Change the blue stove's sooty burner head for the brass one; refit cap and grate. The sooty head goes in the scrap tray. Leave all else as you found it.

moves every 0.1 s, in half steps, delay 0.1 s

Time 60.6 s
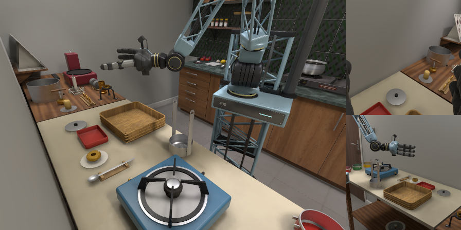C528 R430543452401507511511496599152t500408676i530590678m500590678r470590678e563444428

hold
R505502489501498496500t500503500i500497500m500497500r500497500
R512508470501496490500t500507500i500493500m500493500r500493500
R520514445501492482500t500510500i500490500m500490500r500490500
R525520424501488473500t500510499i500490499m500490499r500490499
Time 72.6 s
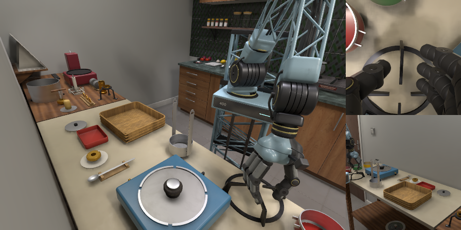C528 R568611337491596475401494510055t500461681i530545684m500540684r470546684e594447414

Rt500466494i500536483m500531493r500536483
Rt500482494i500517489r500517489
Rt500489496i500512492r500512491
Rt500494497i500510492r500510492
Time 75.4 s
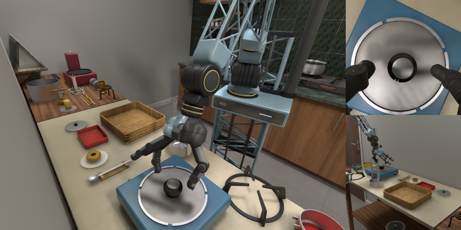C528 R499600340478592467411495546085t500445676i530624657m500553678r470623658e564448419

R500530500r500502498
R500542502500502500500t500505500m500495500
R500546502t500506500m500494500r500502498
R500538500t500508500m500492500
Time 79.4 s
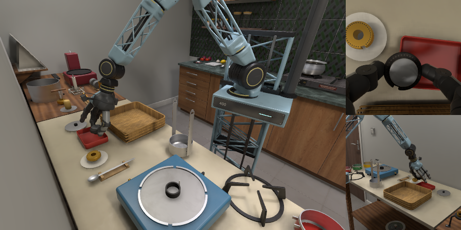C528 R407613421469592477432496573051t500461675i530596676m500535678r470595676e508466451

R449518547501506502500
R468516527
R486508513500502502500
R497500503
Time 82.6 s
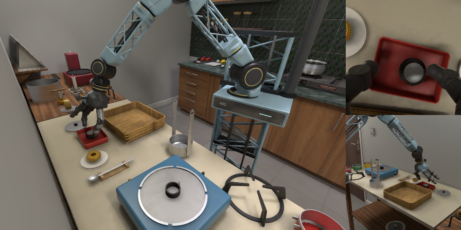C528 R399614425472592472420495560074t500450676i530620661m500547678r470622659e501471458

R531504436500464498500r500501499
R529508433499466498500
R531510436498466500500
R530512438498464500500
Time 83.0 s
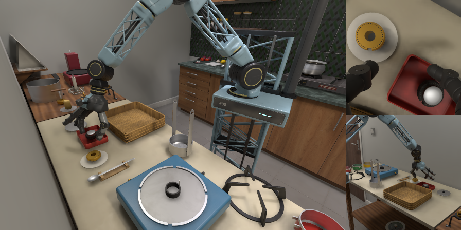C528 R406615411481592466407494537074t500450676i530623658m500548678r470624657e501472457

R530512438500464500500i500502498
R528514439500468498500
R523510450500474500500
R517506465498480500500
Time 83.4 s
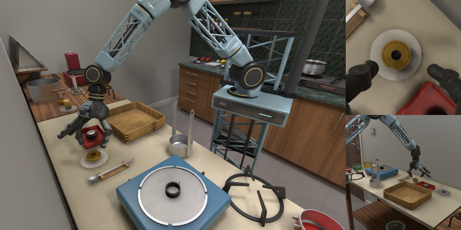C528 R412617399489592463401494515074t500450676i530623659m500548678r470625657e498475455

R509504480498488500500i500503497
hold
hold
hold
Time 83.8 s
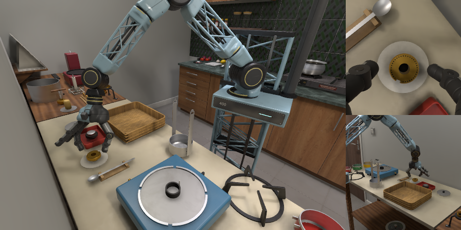C528 R415618392494592461400495503074t500450676i530623659m500548678r470625657e497477454

R500512502t500502500i500502498m500498500
R497526503m500497499
R495538503t500507499i500499500m500489498r500497503
R496540501t500503500i500503497m500498500r500500499
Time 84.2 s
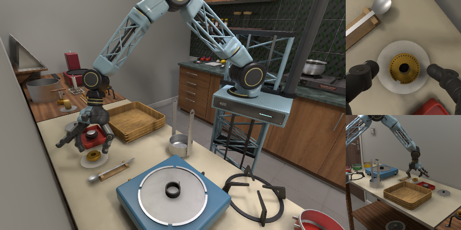C528 R415621393494592461400495503072t500451676i530622660m500546678r470625657e496478455

R500534500t500505500m500497500
R500524500t500506501m500496501r500501499
Rt500509500m500495500
Rt500505500m500495500
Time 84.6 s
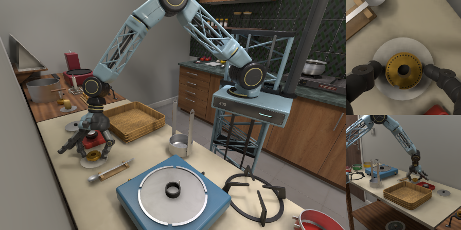C528 R414628393494592461400495503061t500456676i530620661m500541678r470621661e492482455

Rt500505500m500501500
Rt500503499m500495499r500502498
R500502500t500509498i500500499m500485497r500499501
Rt500514497i500496503m500476494r500495504
R500498500t500515497i500493505m500476494r500492507
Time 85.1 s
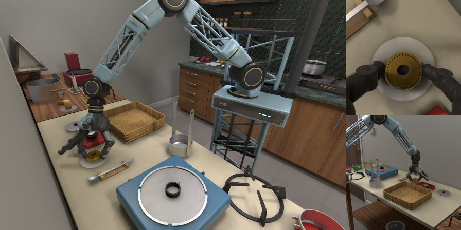C528 R414628393494592461400495503052t500461676i530619662m500537678r470621660e492483455

R500484500t500517496i500494504m500476493r500491507
R505466497i500497502r500492506
R522452487500504500500i500499500r500492505
R544448472500508500500r500494504
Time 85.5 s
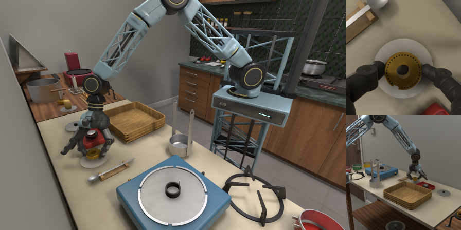C528 R415624393494592461400495504051t500462676i530606671m500536678r470612668e494481455

R567454457502510500500r500495503
R581462450502512500500r500494503
R586468447500512500500
R585468449500512500500r500495502
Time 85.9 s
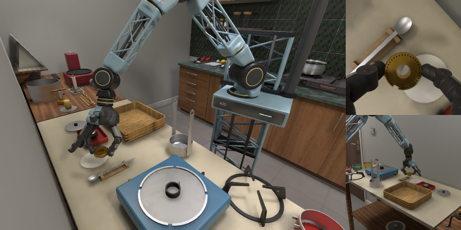C528 R429615384490592462401495512051t500462676i530602674m500536678r470604672e505470450

R586468447500512500500r500495503
R586468445500510498500i500506496r500494503
R586472447500510498500
R586474447500512500500
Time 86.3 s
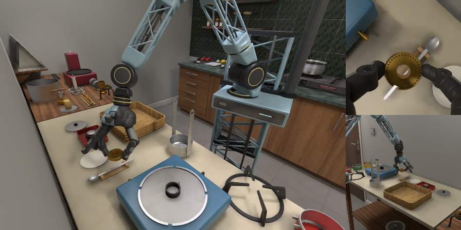C528 R445610374488592463402495519051t500462676i530602674m500536678r470598675e518460443

R588474446500512500500
R588476446500510500500
R586478447500510498500
R586480447500512498500e563478471
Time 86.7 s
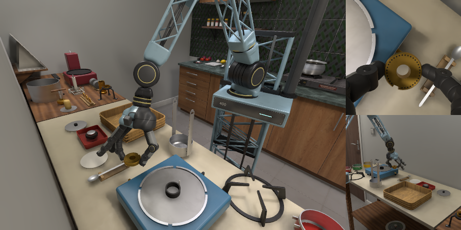C528 R466604361484592464404494529051t500462676i530603673m500536678r470596676e533453436

R586480445500512500500e559480478
R590484445500510500500e557484477
R588482444500510500500e560486476
R586486447500510500500e558488474
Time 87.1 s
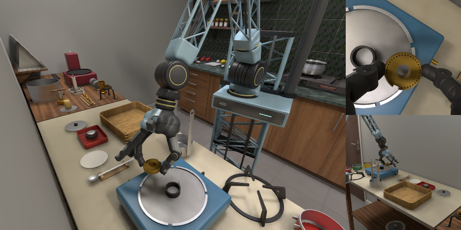C528 R485600350481592465407495537051t500462676i530603673m500536678r470596676e546449430

R571500456500510500500e550496467
R556518467500510500500
R532532479
R513532491
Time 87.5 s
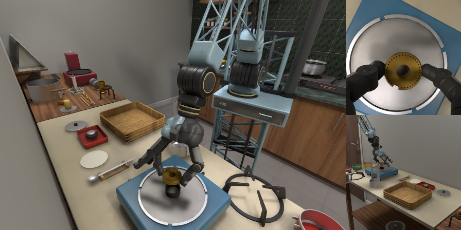C528 R498601342479592467410495543051t500462676i530603673m500536678r470596676e557448423

R500520500
R500506500
R502498500
R500498500500502500500
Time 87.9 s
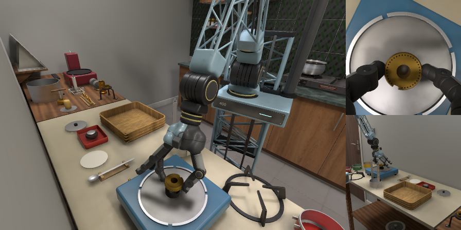C528 R499606340479592467410495543051t500462676i530603673m500536678r470596676e556450420

hold
hold
hold
R500502502500500498500
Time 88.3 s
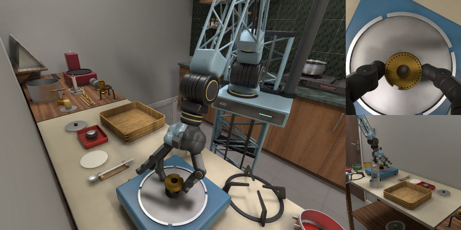C528 R499606340478592467410495544051t500462676i530603673m500536678r470596676e556450419

R498508501501500496500
R496510501
R498510500500500498500
R500510500
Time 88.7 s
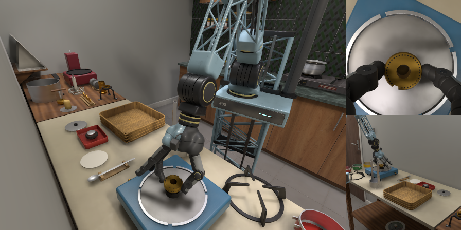C528 R499608340480592468410496544051t500462676i530603673m500536678r470596676e554451419

R500510502
R500508502
R502508500
R502508500
